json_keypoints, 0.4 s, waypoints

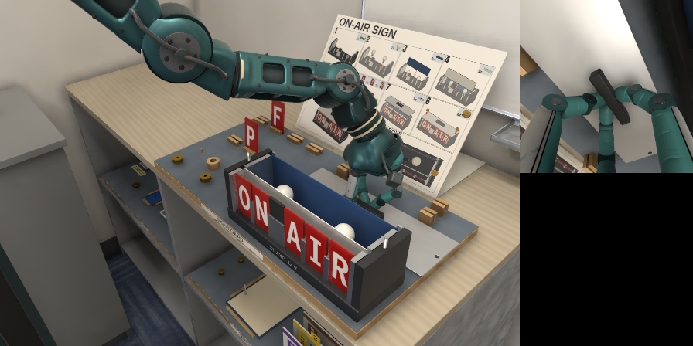R 588 -72 40, 0 -1 -100, -75 66 0, 9, tips 0 -9 147, 18 10 152, -8 5 147. Base. Camera 212 -598 555, 25 78 -57, 94 -34 -6
{"arm": {"points": [588.7, -71.2, 159.7, 599.2, -81.6, 39.7, 577.1, -62.2, 39.7], "thumb": [0.0, -9.4, 147.4], "index": [17.6, 10.2, 151.6], "middle": [-8.0, 4.6, 147.4]}, "base": [0.0, 0.0, 0.000]}

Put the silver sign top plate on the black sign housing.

{"arm": {"points": [588.3, -71.4, 179.6, 595.4, -78.6, 59.6, 580.4, -65.4, 59.6], "thumb": [0.0, -4.0, 144.2], "index": [-3.9, -2.4, 138.9], "middle": [1.7, -1.6, 140.8]}, "base": [0.2, 0.0, 0.000]}
